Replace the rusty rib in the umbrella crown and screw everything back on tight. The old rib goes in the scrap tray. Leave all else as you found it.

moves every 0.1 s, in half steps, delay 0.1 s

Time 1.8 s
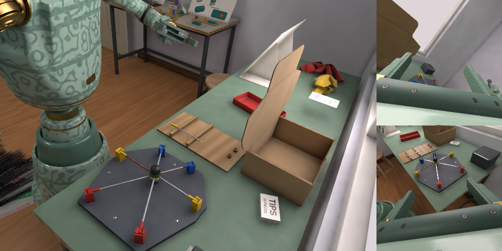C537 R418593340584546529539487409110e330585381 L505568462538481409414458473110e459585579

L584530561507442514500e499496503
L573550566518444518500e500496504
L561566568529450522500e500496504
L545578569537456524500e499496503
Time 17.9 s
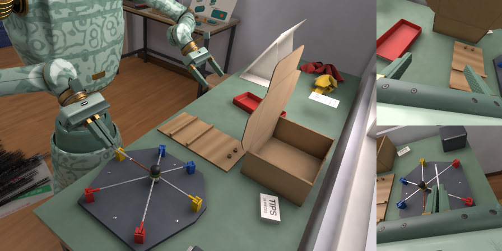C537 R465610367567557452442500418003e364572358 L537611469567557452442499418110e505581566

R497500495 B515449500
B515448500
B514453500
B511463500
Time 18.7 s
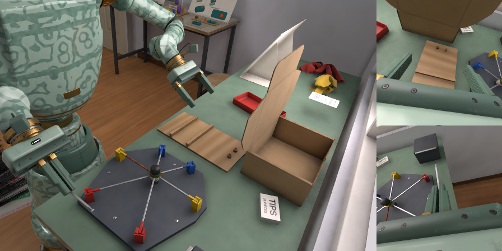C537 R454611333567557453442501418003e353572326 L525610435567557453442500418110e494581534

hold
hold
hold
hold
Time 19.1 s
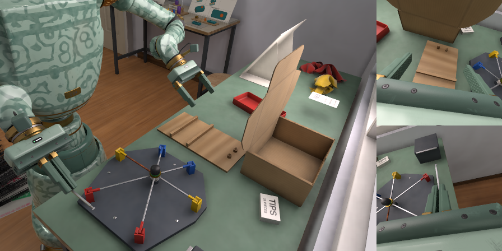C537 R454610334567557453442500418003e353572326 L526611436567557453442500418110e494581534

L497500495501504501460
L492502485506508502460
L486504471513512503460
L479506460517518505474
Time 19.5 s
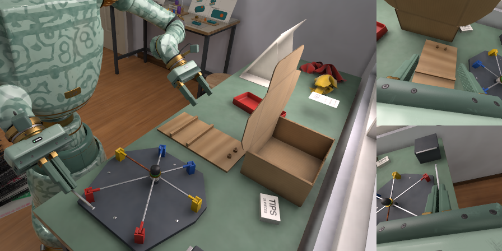C537 R454610334567557453442500418003e353572326 L525611435565559452440501420071e495581533

L474510451520524507500
L473512446522526509500
L471510442523528510500
L470510444523528510500
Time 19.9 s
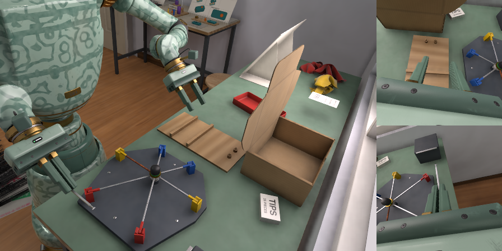C537 R454610334567557453442500418003e353572326 L520613424554569452428509432045e499584522

L470510444525528508500
L470510444525528508500
L470510444523528510500
L470510447523528510500
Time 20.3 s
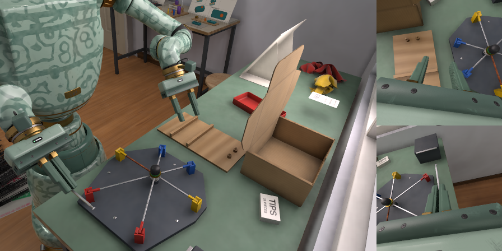C537 R454610334567557453442500418003e354572326 L514616412539581456414515451045e503584507

L470510447525528508500
L470510447525528508500
L470510447525528508500
L471508448525528508500
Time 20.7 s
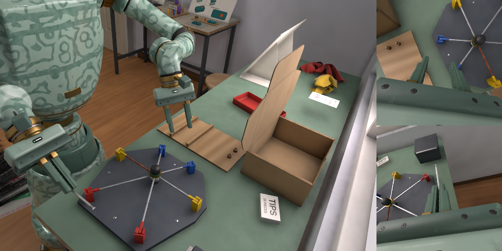C537 R454610334567557453442500418003e354572326 L507618400524590465405515474045e505581489

L471508448523528510500
L471508448522528509500
L473508449523528507500
L473508449525528508500
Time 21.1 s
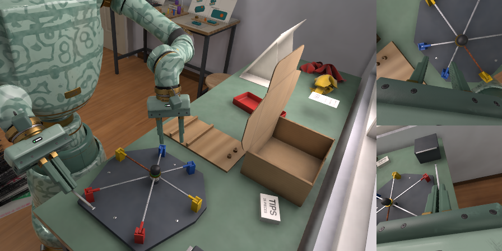C537 R454610334567557453442500418003e354572326 L501621388511597478401511498045e502577471

L472508451522526509500
L475510453520524507500
L481514464517520505500
L487516475513514503500
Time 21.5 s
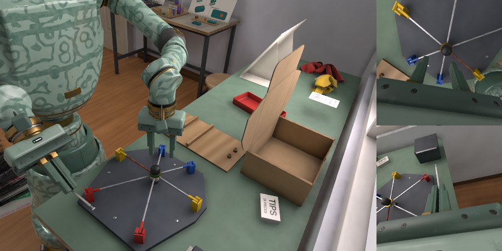C537 R454610334567557453442500418003e354572326 L495623377502600494402503519045e494572452

L495514488
L498510496500502500500
L499506499
hold
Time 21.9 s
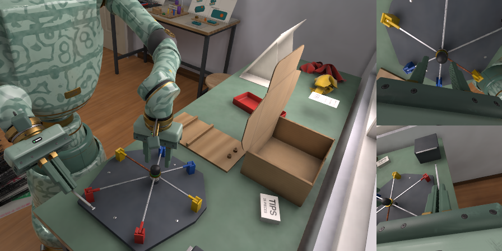C537 R454610334567557453442500418003e353572326 L493626373500600500404500526045e489571445

hold
hold
L499504504
L496510504
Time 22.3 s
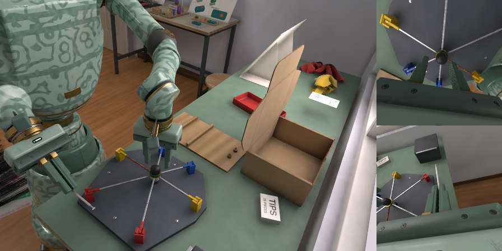C537 R454610334567557453442500418003e353572326 L493627373500600500403500526045e489572446

L495518503
L493524502
L495526503
L497524503
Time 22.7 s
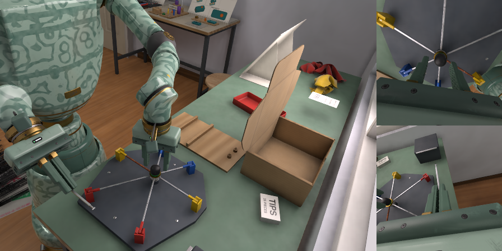C537 R454610334567557453442500418003e353572326 L492631374500600500403500526045e488574446

L499518501
L499510501
hold
hold
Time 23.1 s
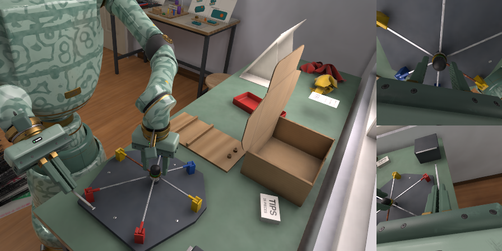C537 R454610334567557453442500418003e353572326 L492635374500600500403500526045e487576446

L500500500500500500460
L500500500500500500460
L500498500500500500474
hold
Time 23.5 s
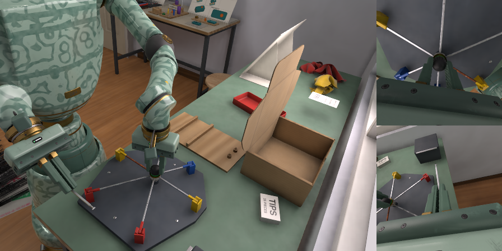C537 R454610334567557453442500418003e353572326 L492635374500600500403500526026e487576446

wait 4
L499498501
hold
hold
L500498500500474500500
L500498500500444500500
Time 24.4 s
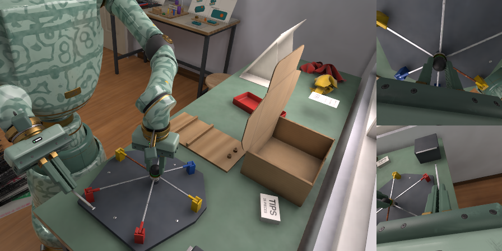C537 R454610334567557453442500418003e353572326 L492635374500600500403500526026e487576446

L500498500500418500500
L500498500499402499500
L500498500499394499500
L500498500499392499500
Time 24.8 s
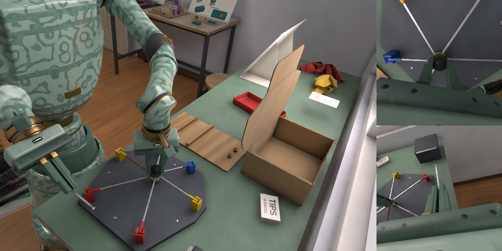C537 R454610334567557453442500418003e353572326 L492635374500600501405500470026e487576446

L500498500499394499500
L500498500499394499500
L500498500499392499500
L501498501499392499500
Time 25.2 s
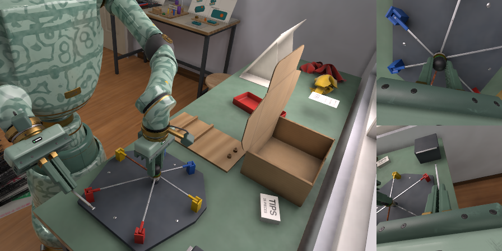C537 R454610334567557453442500418003e353572326 L492635374500600501456500410026e487575446

L501498501499394499500
L501498501499394499500
L501498501499394499500e506492500
L501498501499394499500
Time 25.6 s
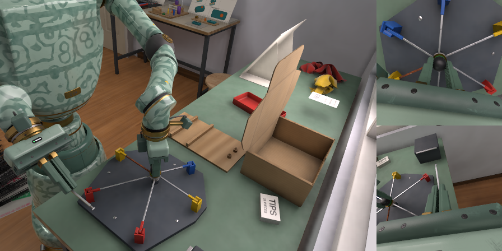C537 R454610334567557453442500418003e353572326 L491635374499600500535500406026e487575446

L501498501499394499500
L501498501500392500500
L501498501500392500500
L501498501501394499500
